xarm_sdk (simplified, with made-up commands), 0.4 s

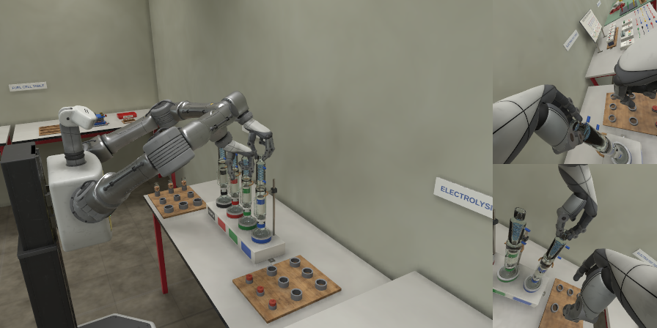R 584 -258 404, 0 0 -100, 99 -17 0, 32, tips 13 17 134, 17 84 136, 7 47 80, -11 43 71. L 705 -190 433, 1 0 -100, -69 73 -1, 16, tips 16 -32 134, 26 -64 135, 7 -64 135, -12 -47 60. Base. Camera 13 -1412 924, 43 83 -35, 89 -46 -2
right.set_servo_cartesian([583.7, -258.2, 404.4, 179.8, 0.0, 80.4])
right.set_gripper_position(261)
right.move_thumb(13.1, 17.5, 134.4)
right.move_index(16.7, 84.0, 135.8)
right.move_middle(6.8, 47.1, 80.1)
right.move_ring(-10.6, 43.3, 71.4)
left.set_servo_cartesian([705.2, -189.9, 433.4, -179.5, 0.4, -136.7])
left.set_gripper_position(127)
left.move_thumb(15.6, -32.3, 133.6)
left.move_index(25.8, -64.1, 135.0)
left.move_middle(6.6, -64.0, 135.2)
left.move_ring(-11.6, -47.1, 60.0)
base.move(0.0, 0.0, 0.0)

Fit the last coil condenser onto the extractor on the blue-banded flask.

right.set_servo_cartesian([583.5, -258.2, 404.5, 179.8, 0.0, 80.4])
right.set_gripper_position(262)
right.move_thumb(13.4, 17.6, 134.4)
right.move_middle(6.8, 47.2, 79.8)
right.move_ring(-10.6, 43.3, 71.5)
left.set_servo_cartesian([704.8, -189.3, 413.4, -179.5, 0.4, -136.7])
left.set_gripper_position(3)
left.move_thumb(14.1, -58.2, 123.9)
left.move_index(23.8, -53.1, 131.0)
left.move_middle(5.6, -50.0, 128.2)
left.move_ring(-11.1, -46.6, 60.4)
base.move(0.0, -0.1, 0.0)
